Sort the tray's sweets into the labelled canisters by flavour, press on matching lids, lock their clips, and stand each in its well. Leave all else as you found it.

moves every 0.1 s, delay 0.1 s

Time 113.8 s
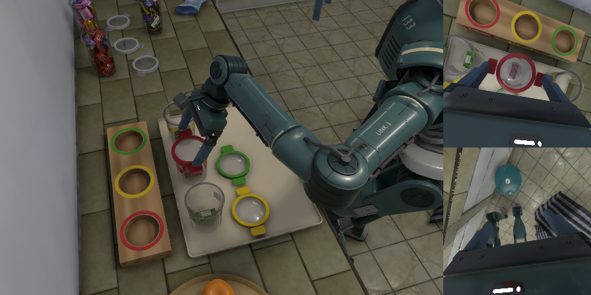C550 R581648517499600501548500588110e640604561 L480661386454588486470500595110e546618331

hold
hold
L500507500
L501513499500499500500
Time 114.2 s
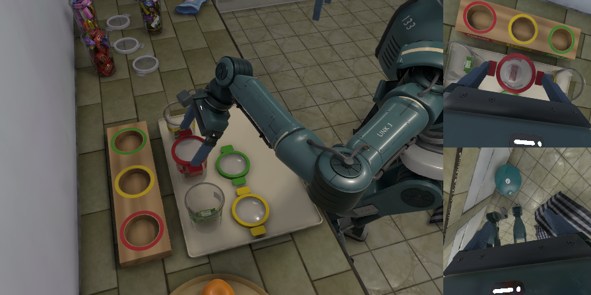C550 R581648517499600501548500588110e640604561 L480662386452587486472500596110e546618331

L501513499
L501511500
L501512500
L500513499
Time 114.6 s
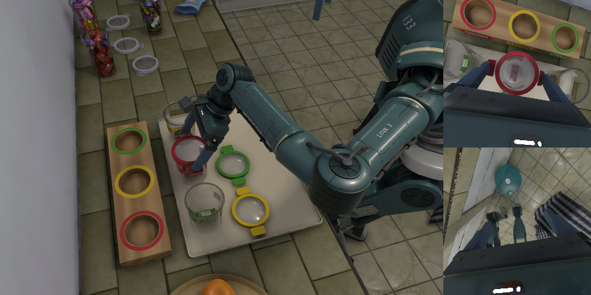C550 R581648517499600501548500588110e640604561 L480667386452587485471500596110e547619331

L500512500
L500511500
L500508500
hold
